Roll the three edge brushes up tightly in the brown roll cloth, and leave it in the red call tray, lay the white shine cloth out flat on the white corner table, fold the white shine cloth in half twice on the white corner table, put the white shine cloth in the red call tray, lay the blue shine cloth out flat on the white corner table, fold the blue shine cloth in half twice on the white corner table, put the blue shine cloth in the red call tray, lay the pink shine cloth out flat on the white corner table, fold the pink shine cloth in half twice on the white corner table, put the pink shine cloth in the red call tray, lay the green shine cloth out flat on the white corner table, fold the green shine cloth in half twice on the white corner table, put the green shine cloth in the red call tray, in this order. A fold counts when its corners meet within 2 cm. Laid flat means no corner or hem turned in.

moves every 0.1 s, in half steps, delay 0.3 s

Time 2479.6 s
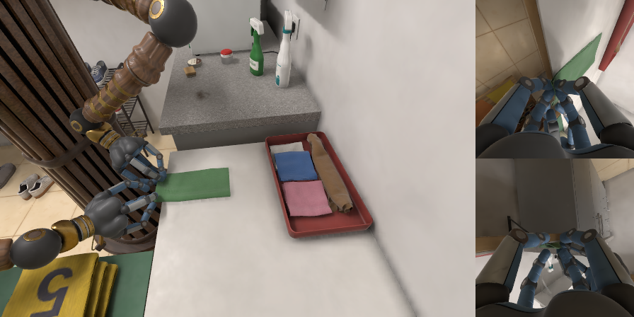C547 R423645343544549575467431564036t500473679i528500679m500528679r473500679e307561257 L429644362569566471565460564002t500511677i513497677m502489675r489502676e462536394

R509498511
R511498511
R511498509t500501500i499500500r501500500
R509498507i498500500m500499500
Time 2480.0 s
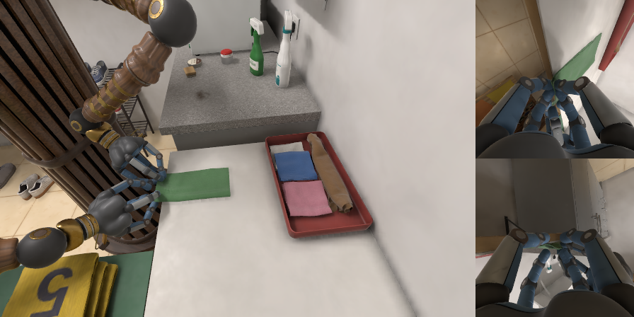C547 R425645344544549576467431564036t500473679i528500679m500528679r473500679e310561256 L429644362569566471565460564002t500511677i514497677m502489675r489502676e462536394

R508498505t500503500i497500500m500497500r503500500
R506498504t500503498i496500498m500496498r504500498
R506496502t500507497i490500496m500490496r510500496
R504496502t500503500i497500500m500496500r503500500
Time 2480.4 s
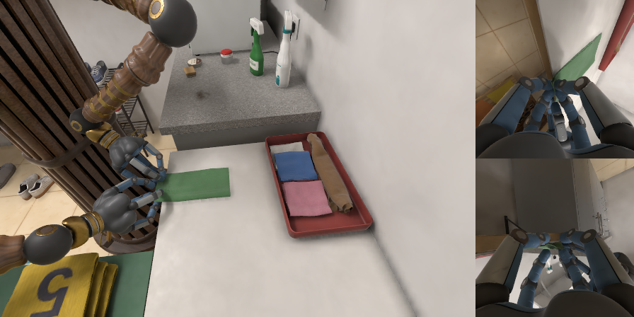C547 R427645345544549576467431564033t500474679i526500679m500527679r474500679e312562256 L429644362569566471565460564002t500511677i514497677m502489675r489502676e462536394

R504496500t500504498i493500497m500493497r507500497
R504496500t500511495i485500492m500485492r515500492
R502494500t500518490i475500484m500475484r525500484
R500496500t500514492i480500488m500481488r520500488e506494496
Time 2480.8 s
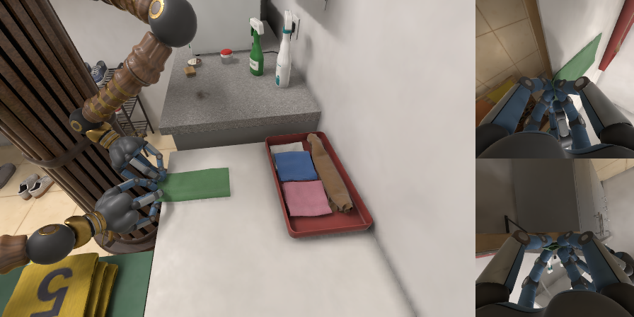C547 R429645345544549576467431564022t500479678i520500677m500520677r480500677e313562255 L429644362569566471565460564002t500511677i514497677m502489675r489502676e462536394

R500496498t500510494e506496498
R502498498m502485491
R502498496
R500498496t500510494
